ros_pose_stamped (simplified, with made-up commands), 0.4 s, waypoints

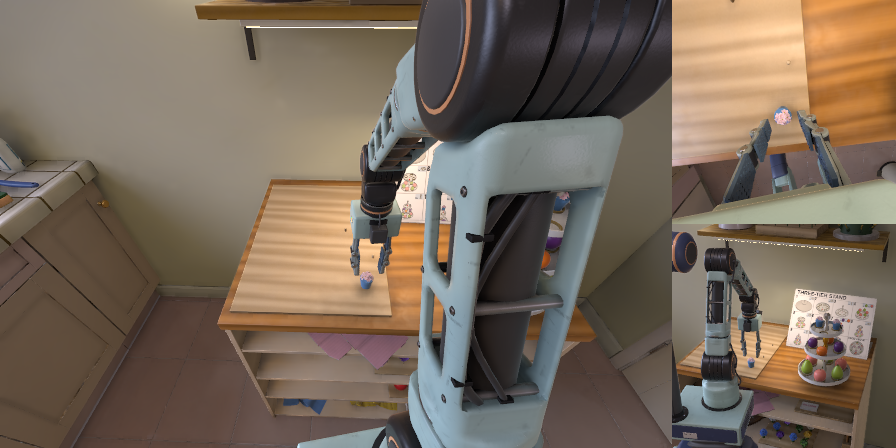R 422 -25 88, 0 0 -100, -7 -100 0, 49. Base. Camera 2 122 620, 73 -11 -67, -15 -99 0
pose: {position: {x: 0.4221, y: -0.0249, z: 0.0884}, orientation: {x: 0.999, y: -0.033, z: 0.001, w: 0.001}}
gripper: {position: 0.0486}
base: {forward: 0.0000, left: 0.0000, turn_left: 0.000}

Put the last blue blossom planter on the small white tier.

pose: {position: {x: 0.4229, y: -0.0240, z: 0.0501}, orientation: {x: 0.999, y: -0.034, z: 0.001, w: 0.001}}
